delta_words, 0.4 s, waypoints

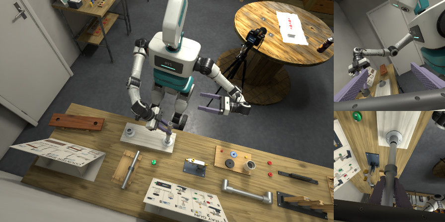R 65 949 412, 69 71 -17, 25 0 97, 26. L 252 860 572, -97 7 25, 26 32 91, 128. Base. Camera 1194, 4 87 50, 100 -5 0

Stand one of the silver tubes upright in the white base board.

R down 10 away 1 tipnear 1 close 26 L right 0
